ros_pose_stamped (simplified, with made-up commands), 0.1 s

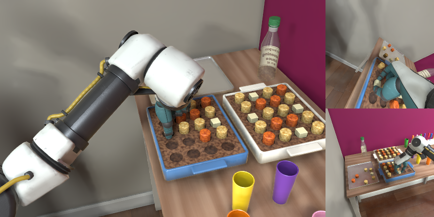R 520 -354 45, 0 0 -100, 62 78 0, 7, tips 16 31 124, 16 62 125, 6 45 62, -10 43 56, -22 42 51. Base. Camera 201 -731 487, 50 61 -61, 73 -68 -8
pose: {position: {x: 0.5199, y: -0.3544, z: 0.0450}, orientation: {x: -0.328, y: -0.945, z: 0.000, w: 0.000}}
gripper: {position: 0.0075}
thumb: {thumb_x: 0.0159, thumb_y: 0.0312, thumb_z: 0.1239}
index: {index_x: 0.0156, index_y: 0.0624, index_z: 0.1255}
middle: {middle_x: 0.0065, middle_y: 0.0449, middle_z: 0.0623}
ring: {ring_x: -0.0099, ring_y: 0.0432, ring_z: 0.0557}
little: {little_x: -0.0219, little_y: 0.0421, little_z: 0.0509}
base: {forward: 0.0000, left: 0.0000, turn_left: 0.000}

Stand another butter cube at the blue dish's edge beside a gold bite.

pose: {position: {x: 0.5207, y: -0.3531, z: 0.0574}, orientation: {x: -0.328, y: -0.945, z: 0.000, w: 0.000}}
gripper: {position: 0.0123}
thumb: {thumb_x: 0.0158, thumb_y: 0.0287, thumb_z: 0.1239}
index: {index_x: 0.0155, index_y: 0.0659, index_z: 0.1253}
middle: {middle_x: 0.0065, middle_y: 0.0450, middle_z: 0.0623}
ring: {ring_x: -0.0100, ring_y: 0.0435, ring_z: 0.0555}
little: {little_x: -0.0212, little_y: 0.0413, little_z: 0.0516}
